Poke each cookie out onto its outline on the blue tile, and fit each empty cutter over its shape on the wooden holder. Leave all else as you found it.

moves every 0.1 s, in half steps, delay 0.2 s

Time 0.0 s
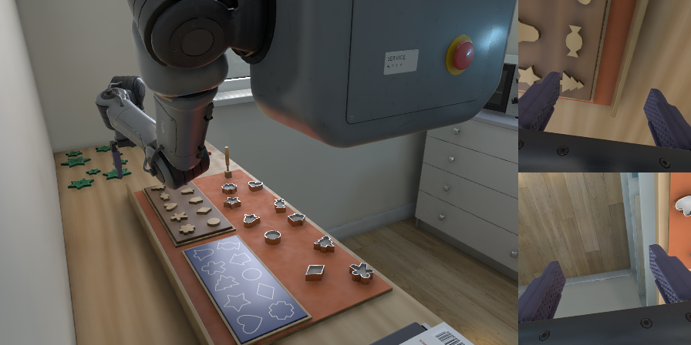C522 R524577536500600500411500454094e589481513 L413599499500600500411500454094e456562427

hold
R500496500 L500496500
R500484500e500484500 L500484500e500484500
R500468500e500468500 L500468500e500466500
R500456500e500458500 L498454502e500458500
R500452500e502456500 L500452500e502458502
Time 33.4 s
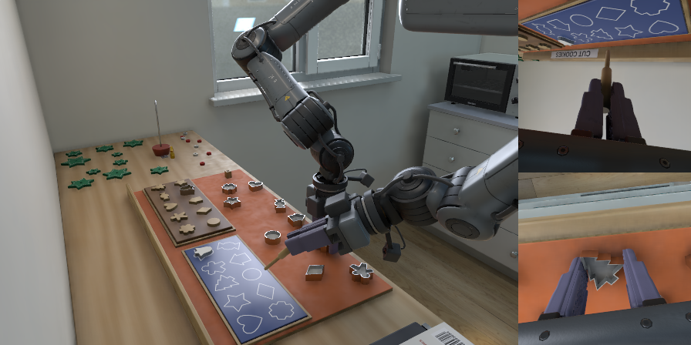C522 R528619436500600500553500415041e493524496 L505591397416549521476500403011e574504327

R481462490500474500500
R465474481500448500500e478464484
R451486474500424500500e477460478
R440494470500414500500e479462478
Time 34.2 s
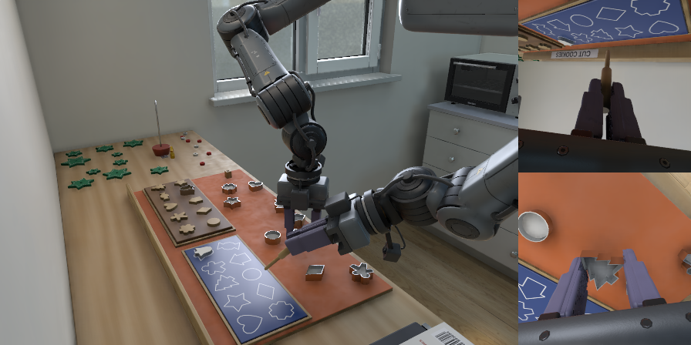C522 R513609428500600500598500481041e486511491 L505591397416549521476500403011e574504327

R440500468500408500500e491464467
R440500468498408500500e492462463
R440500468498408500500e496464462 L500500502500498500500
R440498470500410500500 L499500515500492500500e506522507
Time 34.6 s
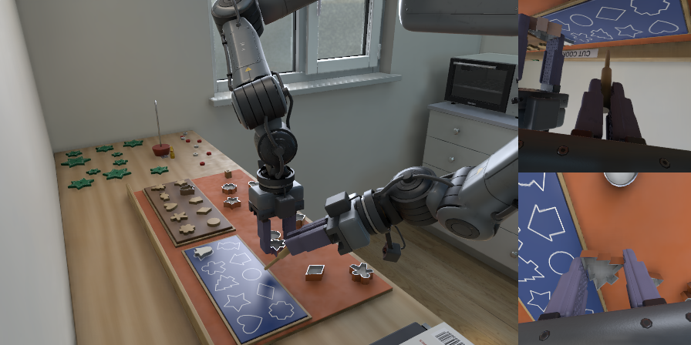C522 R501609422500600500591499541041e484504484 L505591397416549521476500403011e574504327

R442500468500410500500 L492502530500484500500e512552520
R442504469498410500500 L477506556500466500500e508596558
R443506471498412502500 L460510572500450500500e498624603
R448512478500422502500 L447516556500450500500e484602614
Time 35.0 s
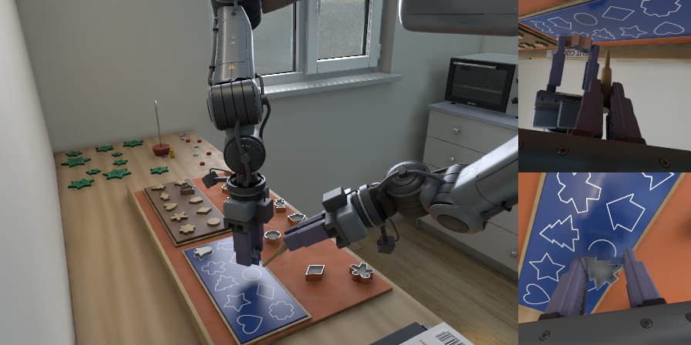C522 R487609415501600500543499590041e484497474 L505592400415550516482500402011e575510329

R460516478500438500500 L442516525500458500500
R474514483498462500500 L456508503500474500500
R488512492498480500500 L477504499500486500500
R497510497
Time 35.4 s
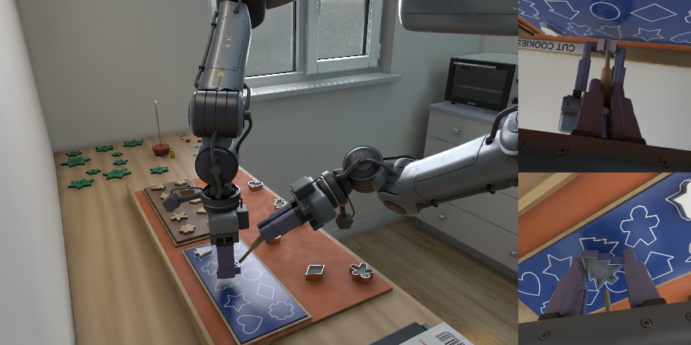C522 R476612409500600500486500599041e487494465 L494595411414549485517500401011e573531351

hold
hold
hold
R500504500 L493506497
R500508502 L487514497
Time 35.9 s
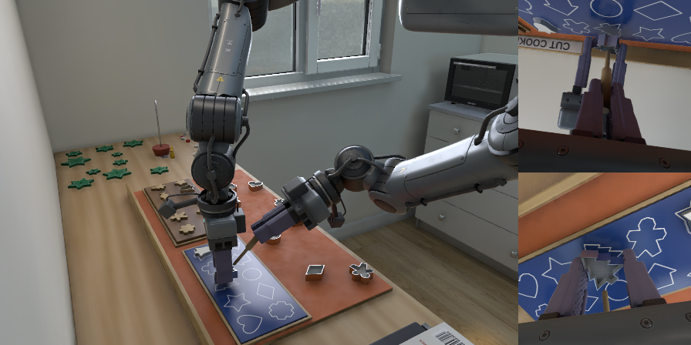C522 R475614408500600500477501597041e488495463 L491595411415550480523500403011e572532354

R502512502 L487518497
R500510500 L487518499
R500506500 L487518497
L487516497
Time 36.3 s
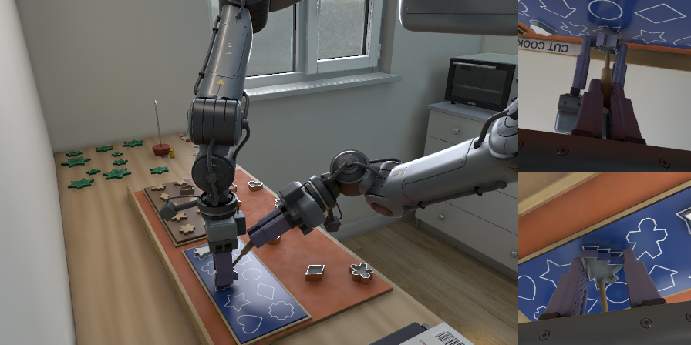C522 R475615408500600500477500597041e488496463 L489598410415549480523500403011e573533355

R500500500 L489512498
L491510498
L495506497
hold
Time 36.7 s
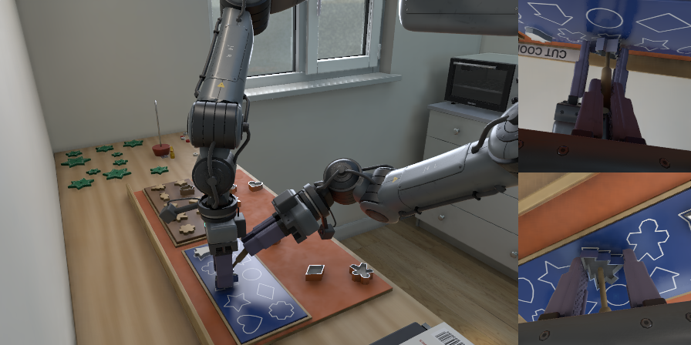C522 R475616408500600500477500597041e488497463 L486601410415549480523500403011e574535357

hold
L500500500
L502498500
L509488502
R500498500 L520478506e492486490
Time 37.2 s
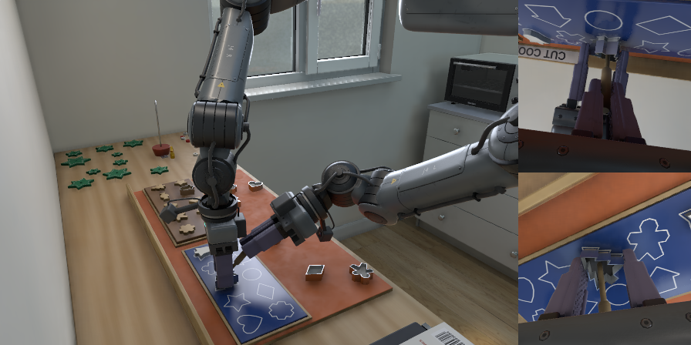C522 R475616408500600500477501597041e488497463 L485602409415550480523500403011e574535357

R500490500 L530468508
R498480502 L539462508
R493470514502502500500 L540468504500502500500
R484466530502504500500 L541480499500506500500
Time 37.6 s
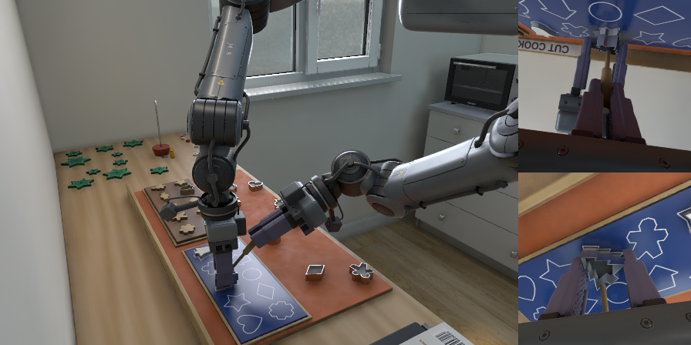C522 R475615408500600499477501597041e488496463 L491596410415550480523500403011e572533355

R468478560500506500500 L543486491500508500500
R453492588500510500500 L546490484500508500500e525500472
R448498601500512500500 L544492478498508500500e542510468
R449500603500512500500 L544494474498508500500e550510465
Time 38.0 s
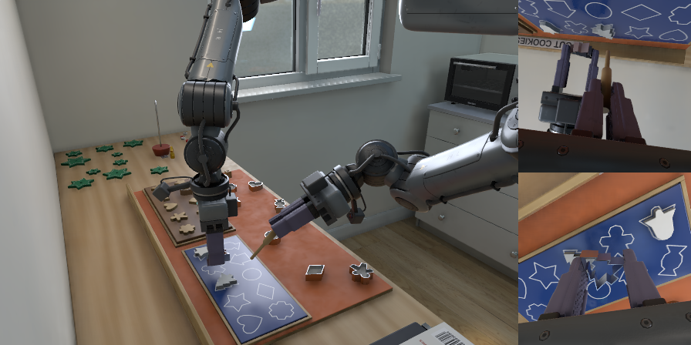C522 R471609415500600500480500598041e483491471 L499592410415550484519500402011e572529350

R445502604500512500500e484500589 L541496471500508500500e553504460
R445500604500512500500e490500586 L540498469500508502500e559500459
R445500606500512500500 L540500467500508502500e563498458
R447500604500512500500 L538500467500508500500e561492458
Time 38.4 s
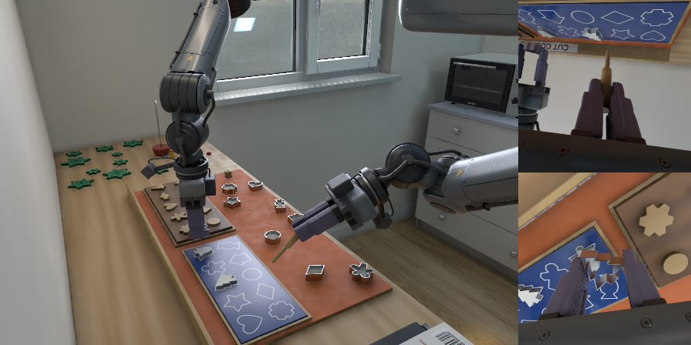C522 R459609438500600500490500599041e478489490 L509590404414550489513500401011e583531342

R445500604500514500500e503504571 L538500465500508500500e552484458
R445500604500514500500e507508568 L537502463500508500500e553480460
R445502606500512500500 L537502463500508500500e559480461
R445500604500512500500 L535502464500508500500e556476463
